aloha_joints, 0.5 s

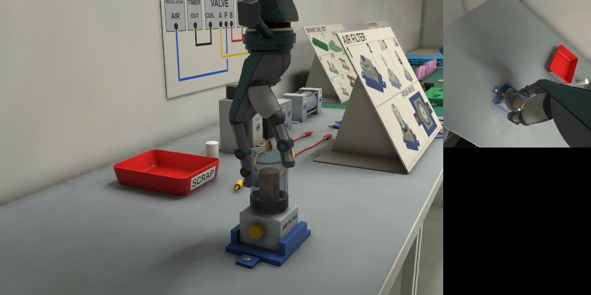R joints -17 75 118 -13 12, 311 98 125, -59 -5 -81, 80 7 -59, 56, tips 18 43 125, 22 113 121, 3 114 125. Torso joints 980. Camera -24 538 297, 68 -68 -27, -71 -70 -3
[-0.290, 1.311, 2.055, -0.235, 0.210, 0.58, 0.018, 0.043, 0.125, 0.022, 0.113, 0.121, 0.003, 0.114, 0.125, 0.980]

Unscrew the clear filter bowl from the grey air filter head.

[-0.332, 1.304, 2.021, -0.187, -0.922, 0.43, 0.019, 0.074, 0.109, 0.020, 0.098, 0.126, 0.006, 0.096, 0.128, 0.980]
